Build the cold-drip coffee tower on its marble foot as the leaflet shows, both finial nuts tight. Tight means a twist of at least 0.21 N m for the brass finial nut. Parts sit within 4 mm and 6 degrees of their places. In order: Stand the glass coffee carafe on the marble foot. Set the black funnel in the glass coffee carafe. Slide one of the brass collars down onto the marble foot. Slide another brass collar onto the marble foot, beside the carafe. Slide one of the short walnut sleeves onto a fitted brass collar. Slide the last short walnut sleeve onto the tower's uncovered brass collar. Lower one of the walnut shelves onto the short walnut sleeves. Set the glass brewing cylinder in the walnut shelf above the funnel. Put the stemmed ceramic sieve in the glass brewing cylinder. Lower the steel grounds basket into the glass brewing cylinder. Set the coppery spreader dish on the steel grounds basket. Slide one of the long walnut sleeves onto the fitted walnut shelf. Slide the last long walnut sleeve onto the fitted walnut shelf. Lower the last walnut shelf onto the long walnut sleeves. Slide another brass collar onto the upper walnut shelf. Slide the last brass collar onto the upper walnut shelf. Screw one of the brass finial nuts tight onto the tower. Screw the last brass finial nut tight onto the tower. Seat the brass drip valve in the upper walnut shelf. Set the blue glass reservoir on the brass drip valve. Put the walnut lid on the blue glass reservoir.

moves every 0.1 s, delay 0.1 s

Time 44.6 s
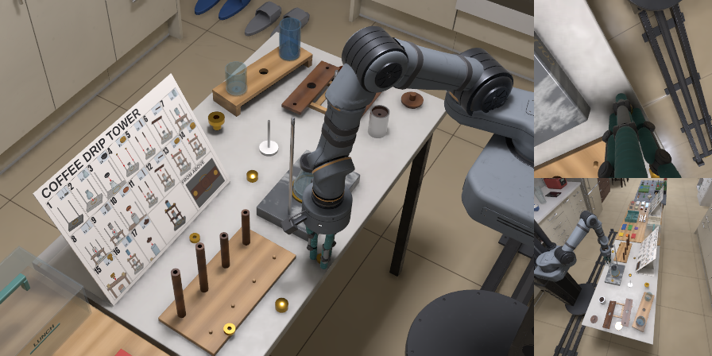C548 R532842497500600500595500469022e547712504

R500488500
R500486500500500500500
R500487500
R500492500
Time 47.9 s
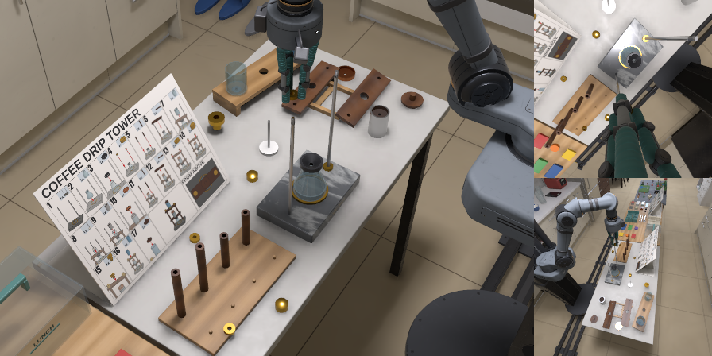C548 R514754532500600500566500575022e573684535

hold
R500502497
R500504492
R501507485
R502508481
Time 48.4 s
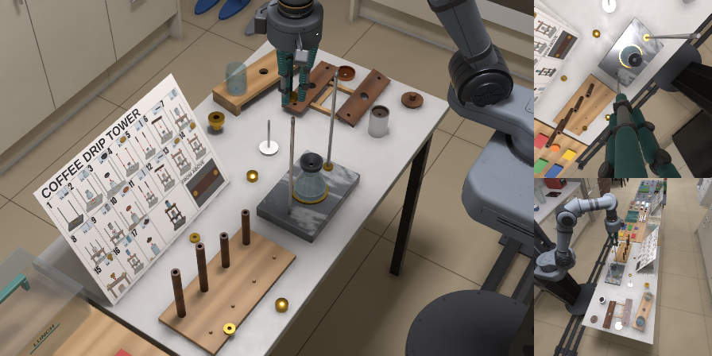C548 R514755530500600500566500575022e573684534

R502507484
R501505490
R500505495
R500506498
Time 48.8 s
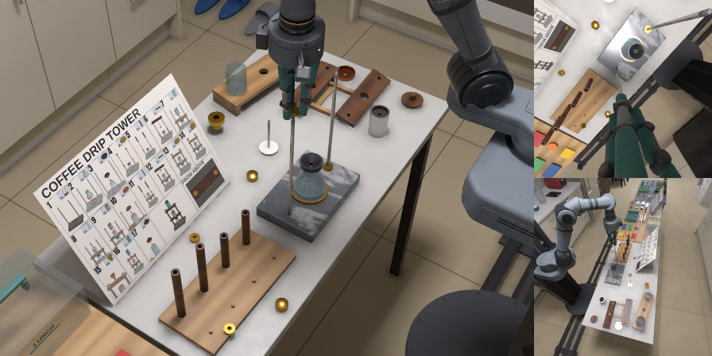C548 R514758524500600500566500575022e573683531

R500507500
R500507500
R500507500
R500507501
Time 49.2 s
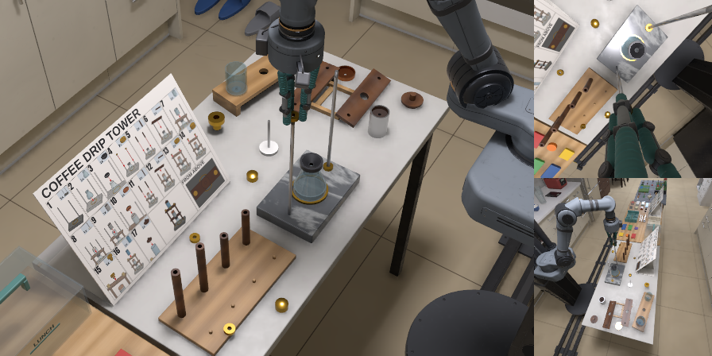C548 R514761523500600500566500575022e573684531

R500507501
R500507500500498500500
R500506500500491500500
R500504500500485500500
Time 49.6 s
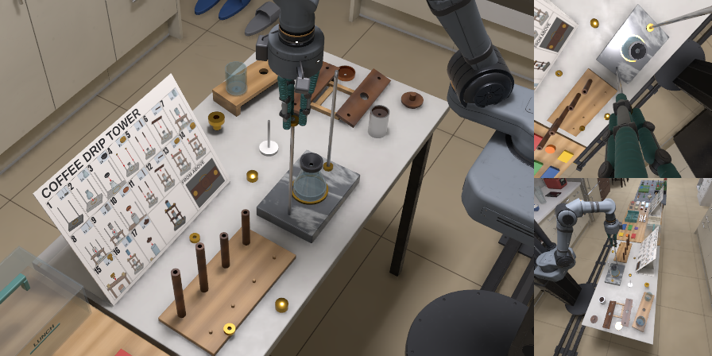C548 R514764523500600500565500576022e573684532

R500503500500482500500
R500503500500483500500
R500503500500497500500
R500503500500512500500
